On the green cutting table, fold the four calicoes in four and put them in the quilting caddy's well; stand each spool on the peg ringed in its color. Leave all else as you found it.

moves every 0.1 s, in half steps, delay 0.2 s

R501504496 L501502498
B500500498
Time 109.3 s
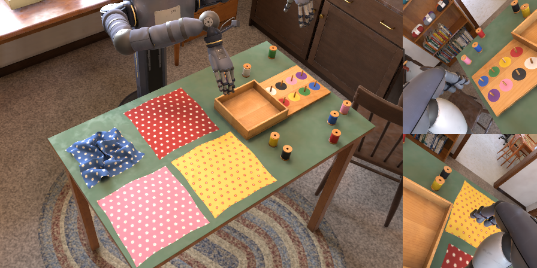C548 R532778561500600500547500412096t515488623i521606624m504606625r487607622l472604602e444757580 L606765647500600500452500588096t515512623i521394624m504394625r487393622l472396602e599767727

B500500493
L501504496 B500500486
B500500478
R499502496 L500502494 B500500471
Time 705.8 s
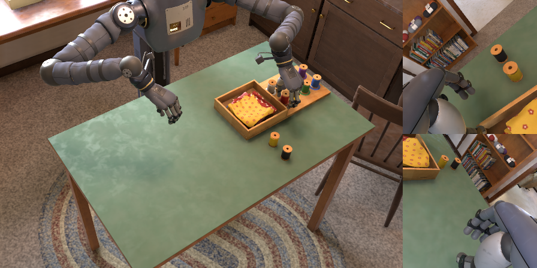C548 R483784521508600497594491466029t515525624i521569625m504569625r487570621l473572610e384765548 L591794555500600501445500584051t515486624i523420626m507420625r490460566l478461559e605768649

L481510438499522502500
L481516438497520501500
L483520439498520499500
L483528444498516499500e476498458
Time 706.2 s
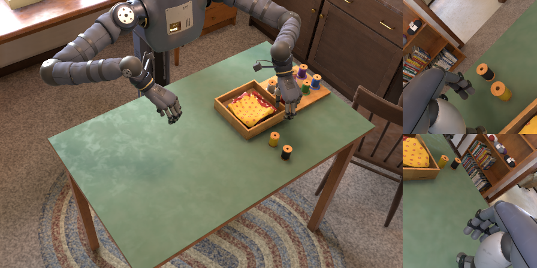C548 R483784521508600497594491466029t515525624i521569625m504569625r487570621l473572610e384765548 L587796540500600501461499592051t515486624i523420626m507420625r490460566l478461559e600768639

L485536451498512499500
L490538469
L494534485
L499520496
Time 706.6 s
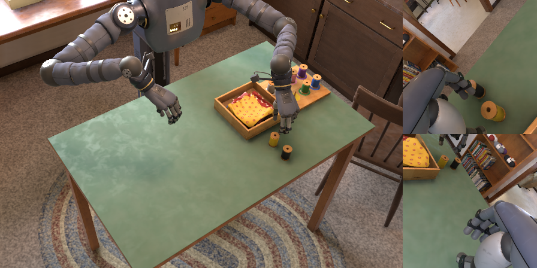C548 R483784521508600497594491466029t515525624i521569625m504569625r487570621l473572610e384766548 L584801529500600500471500596051t515486624i523420626m507420625r490460566l478461559e595769630

hold
hold
hold
L500506500500510500500
L500512500500522500500
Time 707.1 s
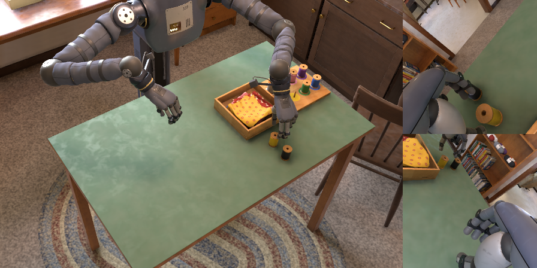C548 R483784521508600497594491466029t515525624i521569625m504569625r487570621l473572610e384766548 L583805527500600500471500596051t515486624i523420626m507420625r490460566l478461559e594771629

L500518500500526500500
L498520499500526500500
L498520499499526502500
L498522499499526502500
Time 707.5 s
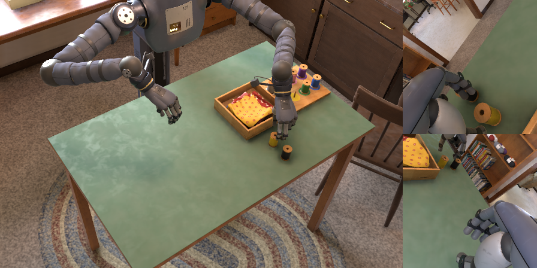C548 R483784521508600497594491466029t515525624i521569625m504569625r487570621l473572610e384766548 L583807527500600500484500599051t515486624i523420626m507420625r490460566l478461559e594772629

L500526500500520500500
L500528500500514500500
L500524500500508500500
L500520500
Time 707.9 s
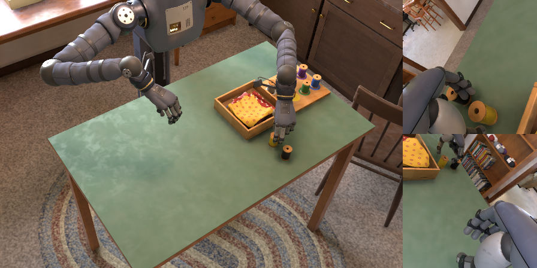C548 R483784521508600497594491466029t515525624i521569625m504569625r487570621l473572610e384766548 L583812527500600500501500600051t515486624i523420626m507420625r490460566l478461559e594774630

L500516500
L500512500
hold
hold
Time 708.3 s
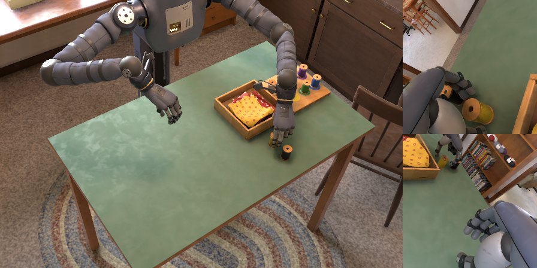C548 R483784521508600497594491466029t515525624i521569625m504569625r487570621l473572610e384766548 L583816527500600500505500600051t515486624i523420626m507420625r490460566l478461559e593776630

Lt500495500i500504500m500504500
Lt500487500i500512500m500512500
Li500512500m500512500
Lt500489500i500511500m500511500
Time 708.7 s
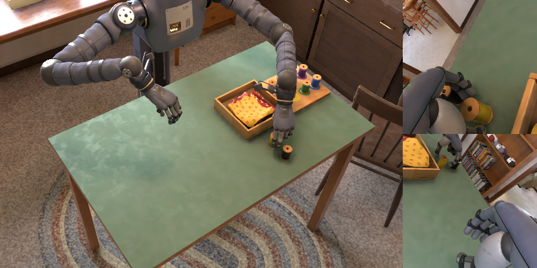C548 R483784521508600497594491466029t515525624i521569625m504569625r487570621l473572610e384766548 L582816527500600500505500600047t515484624i523422626m507422625r490460566l478461559e593776630

Lt500498499i500503499m500502499
Lt501494498i500504498m499502498r500500498l501500498
Lt501488497i499505498m499504498r500500497
Ll501500497
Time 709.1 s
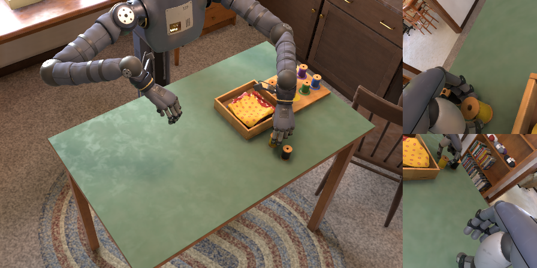C548 R483784521508600497594491466029t515525624i521569625m504569625r487570621l473572610e384766548 L583816527500600500505500600028t515475625i524432626m507433626r490460566l478461559e593776630

Li499506499r500500497
Li499508499m500505499r500500497l501500498
Lt501489498l500500498
Lr500500497l500500498
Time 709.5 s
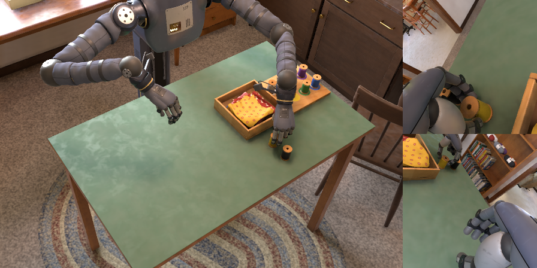C548 R483784521508600497594491466029t515525624i521569625m504569625r487570621l473572610e384766548 L583816527500600500505500600026t515473624i524431625m506433625r490460562l479461556e593776630

hold
Lt501488497r500499497l500499498
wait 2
Lr500499498l500499498
hold
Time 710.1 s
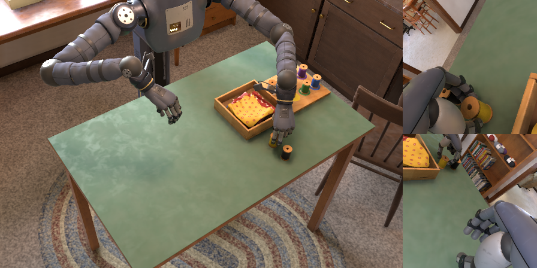C548 R483784521508600497594491466029t515525624i521569625m504569625r487570621l473572610e384766548 L583816527500600500505500600026t515474624i523432626m506433625r490459558l479460553e593776630

hold
L499492502500494500500r499498499l500499500
L501482503500486500500
L503470503500482500500
L502462507500482500500
L504452514500484500500e514470507
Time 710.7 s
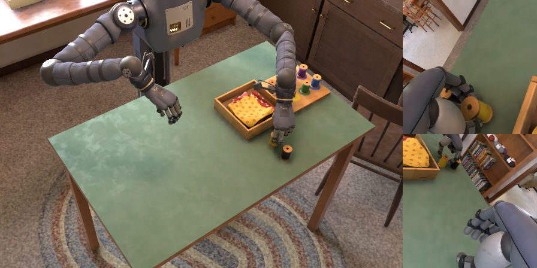C548 R483784521508600497594491466029t515525624i521569625m504569625r487570621l473572610e384766548 L583814527500600500500500600026t515474624i523432626m506433625r490457556l478458551e593776630

L510446520500484500500
L515444530500482500500
L518444540500482500500
L522448548502482501500
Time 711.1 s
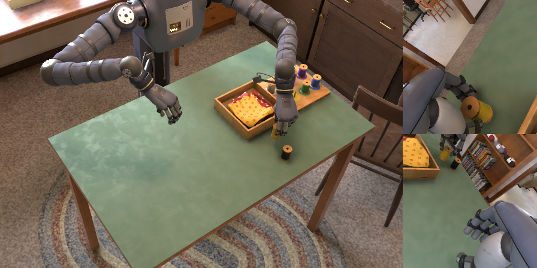C548 R483784521508600497594491466029t515525624i521569625m504569625r487570621l473572610e384765548 L583806529500600500489500599026t515474624i523432626m506433625r489457556l478458551e596771632

L524454553502484501500
L525464557500484500500
L528470560500482500500
L529476563502482501500
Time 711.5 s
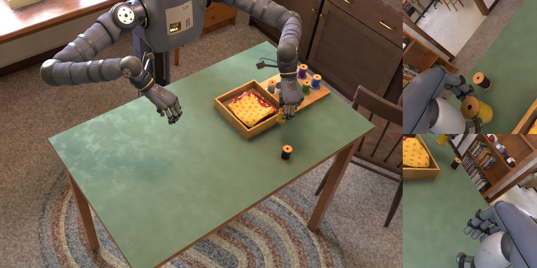C548 R483784521508600497594491466029t515525624i521569625m504569625r487570621l473572610e384766548 L588793540500600500474500597026t515474624i523432626m506433625r489457556l478458551e601767639

L530482565502484501500e522482552
L530488567502484501500
L530492567500484500500
L530498567500482500500
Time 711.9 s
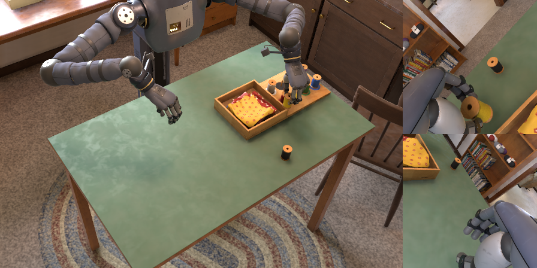C548 R483784521508600497594491466029t515525624i521569625m504569625r487570621l473572610e384766548 L593788551500600500463500593026t515474624i523432626m506433625r489457556l478458551e606764650

L532504568502482501500
L532510566502482501500
L530514565502484501500
L529522565500484500500
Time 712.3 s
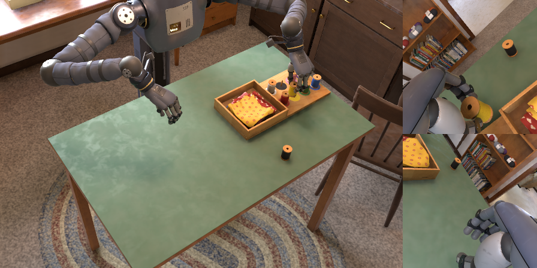C548 R483784521508600497594491466029t515525624i521569625m504569625r487570621l473572610e384766548 L601786568500600500450500587026t515474624i523432626m506433625r489457556l478458551e609764663

L527530562500484500500
L525538555500484500500
L520542545502484501500
L515544530
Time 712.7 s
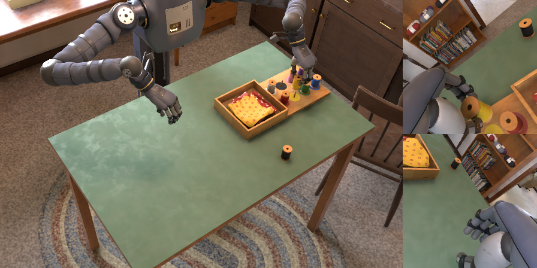C548 R483784521508600497594491466029t515525624i521569625m504569625r487570621l473572610e384766548 L607790581500600500440500580026t515474624i523432626m506433625r489457556l478458551e610764678

L509542518
L503534510
L502526505t500489497i499508498m501504499
hold
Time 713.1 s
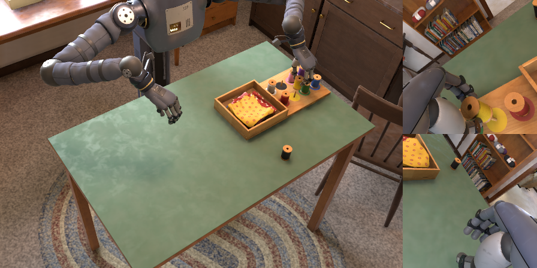C548 R483784521508600497594491466029t515525624i521569625m504569625r487570621l473572610e384766548 L610799588500600500435499576026t515474624i523432626m506433625r489457556l478458551e609766686

L500506500
Le502490501
hold
hold
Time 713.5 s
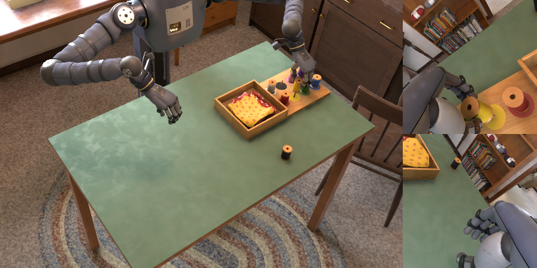C548 R483784521508600497594491466029t515525624i521569625m504569625r487570621l473572610e384766548 L610802589500600500435499576026t514474624i524432626m507433625r489457556l478458551e609766687

hold
L500504500498498499500
L500506500
L500510500
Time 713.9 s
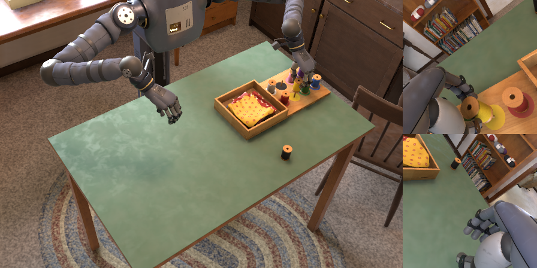C548 R483784521508600497594491466029t515525624i521569625m504569625r487570621l473572610e384766548 L610802589500600500435499576026t514474624i524432626m507433625r489457556l478458551e609765687

L499512502
L500514500
L500514500
L500514500t502488497
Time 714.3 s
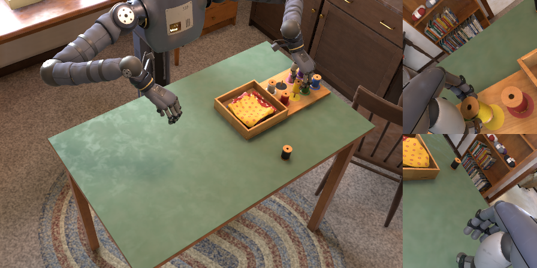C548 R483784521508600497594491466029t515525624i521569625m504569625r487570621l473572610e384766548 L610804589500600500434500575026t514474624i524432626m507433625r489457556l478458551e609766687

L500514500
L500514500
L500514500
L500514500
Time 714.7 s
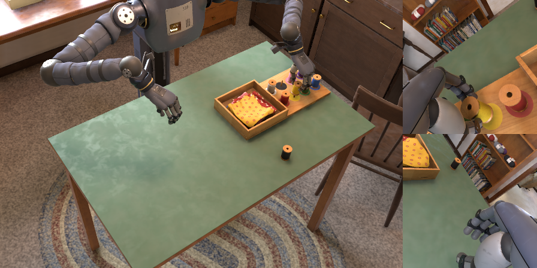C548 R483784521508600497594491466029t515525624i521569625m504569625r487570621l473572610e384766548 L610806589500600500434500575026t514474624i524432626m507433625r489457556l478458551e608767688

L498512499
L498512499
L500512500
L500514500
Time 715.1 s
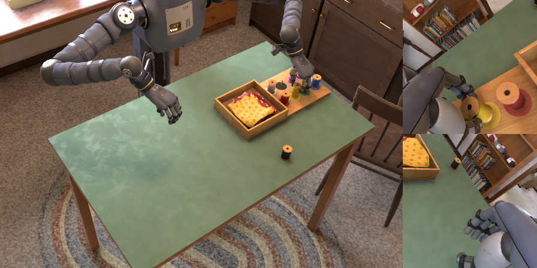C548 R483784521508600497594491466029t515525624i521569625m504569625r487570621l473572610e384766548 L610809589500600500434500575026t515474624i524432626m507433625r489457556l478458551e608768688

L500514500
L500514500
L500510500
L500506500
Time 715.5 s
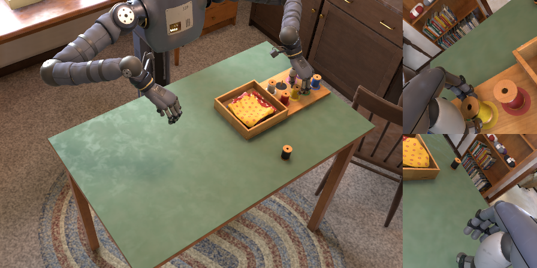C548 R483784521508600497594491466029t515525624i521569625m504569625r487570621l473572610e384766548 L610811589500600500434500575026t515474624i524432626m507433625r489457556l478458551e608768688

hold
hold
Lt502492498i499505499m500503499
Lt501498500i500502500m500501500
Lt500501500i500499500m500499500
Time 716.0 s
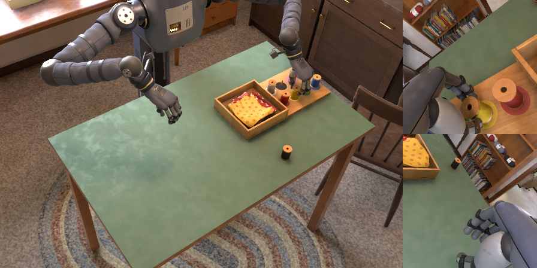C548 R483784521508600497594491466029t515525624i521569625m504569625r487570621l473572610e384766548 L610812589500600500434500575026t515474624i524432626m507433625r489457556l478458551e608769688

Lt499502500i500498500m500497500
Lt499503500i500496500m500496500
Lt500504500i500495500m500495500r500500501
Lt500507500i500493500m500492500l500500503
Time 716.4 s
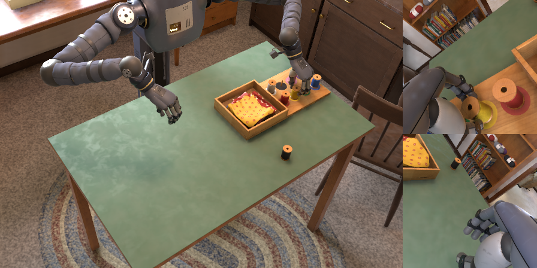C548 R483784521508600497594491466029t515525624i521569625m504569625r487570621l473572610e384766548 L610812589500600500434500575031t515476624i524430626m507431625r489457556l478458551e608769688

Lr500502506l501502505
Lr500501504l501503506
Lm499499500r500502506l501502504
Lt501501500r500501504
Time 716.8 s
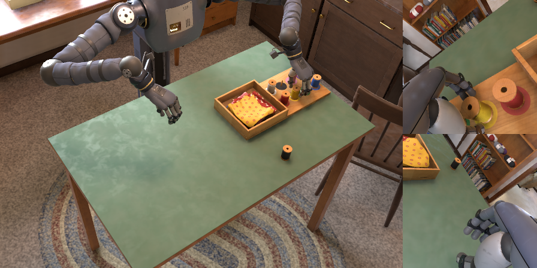C548 R483784521508600497594491466029t515525624i521569625m504569625r487570621l473572610e384766548 L610812589500600500434500575045t514483624i524423626m507423625r490458559l478459555e608769688

L500494500r500502503l500500502
L499484502r500500502
L499474502r500500502
L500472500l501500501
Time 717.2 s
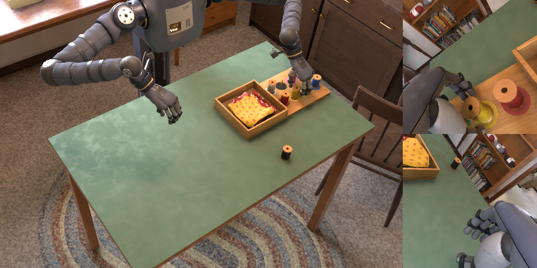C548 R483784521508600497594491466029t515525624i521569625m504569625r487570621l473572610e384766548 L610811589500600500434500575046t515484624i524423626m506423625r490460564l478461558e608769688

L500482500
hold
L500502500
hold
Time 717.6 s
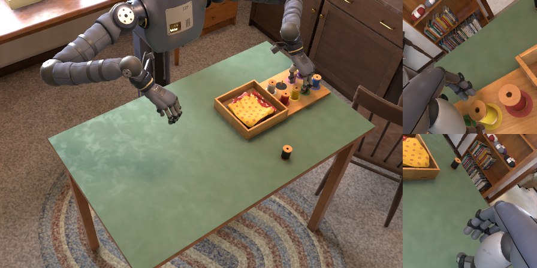C548 R483784521508600497594491466029t515525624i521569625m504569625r487570621l473572610e384766548 L610806589500600499434500575046t515484624i524423626m506423625r490460566l479461559e608767688

L500500500t500503500i500497500m500497500
L498488495501504498500
L497476484501508498500
L493470464500510500500
L488468447500512500500
L484472435500512500500
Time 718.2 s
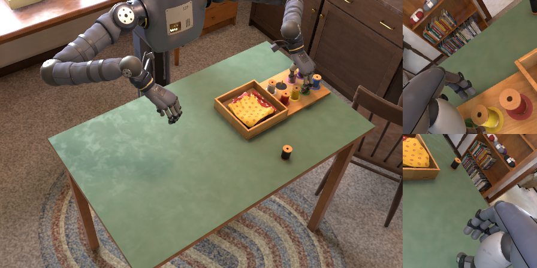C548 R483784521508600497594491466029t515525624i521569625m504569625r487570621l473572610e384766548 L610803587501600500437501578052t515486624i524420626m506420625r490460566l479461560e609767686

L482478430500510500500
L482486428500510500500
L482490428500510500500
L484492429500510500500e492492432
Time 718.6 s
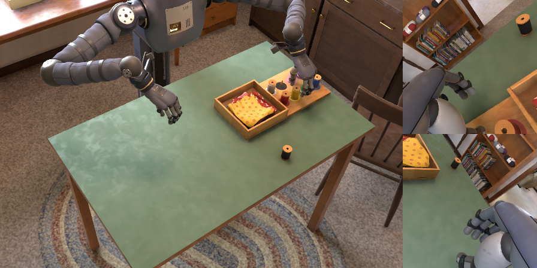C548 R483784521508600497594491466029t515525624i521569625m504569625r487570621l473572610e384766548 L607797573500600500443500582052t515486624i524420626m506420625r490460566l479461560e609767673

L483494426500510500500
L483496426498512499500
L482500428498512499500
L484502429500510500500
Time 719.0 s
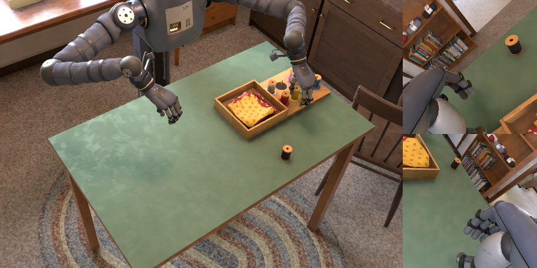C548 R483784521508600497594491466029t515525624i521569625m504569625r487570621l473572610e384765548 L604795559500600501449499586052t515486624i524420626m506420625r490460566l479461560e607767657

L483504426500510500500
L483504426498510499500
L482508428498510499500
L482510428498510499500
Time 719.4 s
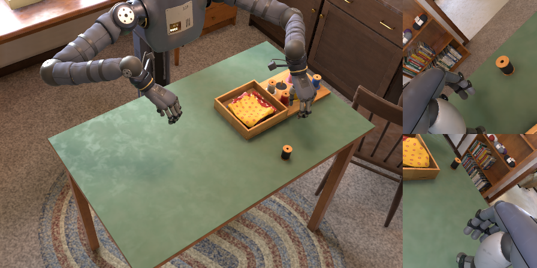C548 R483784521508600497594491466029t515525624i521569625m504569625r487570621l473572610e384765548 L600795542500600501457499590052t515486624i524420626m506420625r490460566l479461560e603767643

L482512428499510497500
L484516429499510497500
L484522431498510499500
L484528435
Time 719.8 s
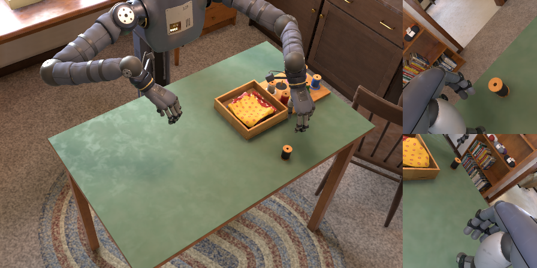C548 R483784521508600497594491466029t515525624i521569625m504569625r487570621l473572610e384765548 L596797526500600501465499594052t515486624i524420626m506420625r490460566l479461560e595766629

L488534443498502499500
L492534461
L496530480
L500518494
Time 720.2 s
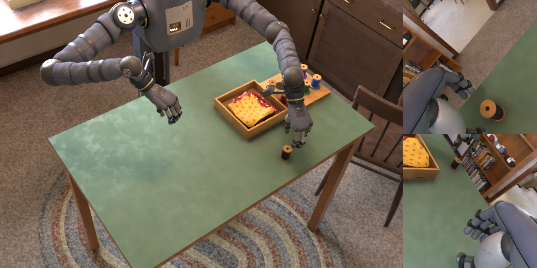C548 R483784521508600497594491466029t515525624i521569625m504569625r487570621l473572610e384765548 L593803513500600501468499595052t515486624i524420626m506420625r490460566l479461560e585765617

hold
L501502503500500500500
hold
L500504500
